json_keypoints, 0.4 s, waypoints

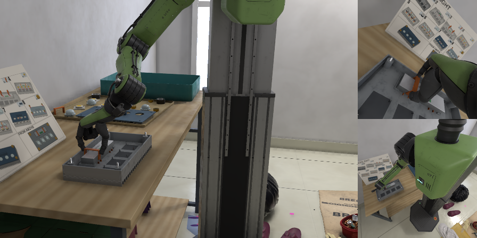R 248 -491 57, -8 -7 -99, -24 -97 9, 27, tips 15 18 124, 15 75 125, 6 45 63, -10 43 56. Base. Camera 1293 -265 461, -96 3 -28, 2 100 2
{"arm": {"points": [257.4, -481.9, 176.7, 253.7, -467.9, 55.3, 242.5, -513.3, 59.4], "thumb": [15.0, 17.8, 124.2], "index": [15.2, 74.9, 125.3], "middle": [6.2, 44.7, 62.6], "ring": [-10.1, 43.3, 55.7]}, "base": [0.0, 0.0, 0.000]}

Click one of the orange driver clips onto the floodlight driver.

{"arm": {"points": [258.7, -482.9, 172.9, 253.1, -475.8, 52.2, 245.8, -506.7, 54.9], "thumb": [16.1, 33.6, 121.4], "index": [16.4, 59.2, 122.7], "ring": [-10.1, 43.4, 55.7]}, "base": [0.0, 0.0, 0.001]}
